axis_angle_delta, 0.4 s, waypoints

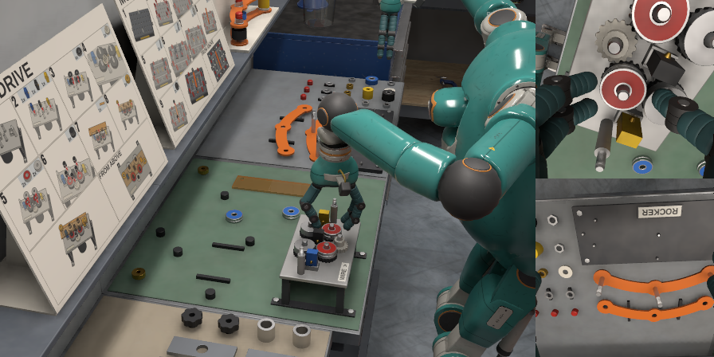R 321 -296 253, 0 0 -100, -1 100 0, 126, tips 0 -75 146, 12 74 147, -12 74 147. L 360 358 121, 0 0 -100, 93 36 0, 41, tips 0 30 145, 12 -29 147, -12 -29 147. Base. Camera 216 1522 919, 20 -83 -52, -97 -23 0

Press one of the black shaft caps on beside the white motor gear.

right position: 0.0 0.0 0.0; rotation: 0.06 0.22 -0.97 0.5
left position: 1.5 -0.4 2.4; rotation: -0.76 0.50 -0.42 0.6; gripper: 4.2; thumb: 0.0 0.0 0.0; index: 0.0 0.1 0.0; middle: 0.0 0.1 0.0
base: 0.0 0.0 0.0
